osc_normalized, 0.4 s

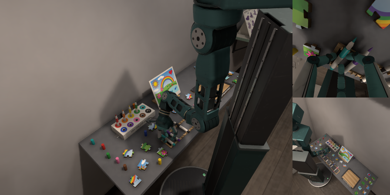R 208 -92 22, -19 16 -97, -66 -76 0, 30, tips 0 -24 153, 20 11 151, -20 12 152. Base. Camera 204 564 873, 12 -76 -64, -99 -11 -7

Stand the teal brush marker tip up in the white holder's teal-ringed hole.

[0.000, 0.000, 0.000, 0.000, 0.000, 0.000, 0.71, 0.000, 0.028, -0.005, -0.033, -0.017, 0.004, 0.026, -0.013, 0.007, 0.000, 0.000, 0.000]
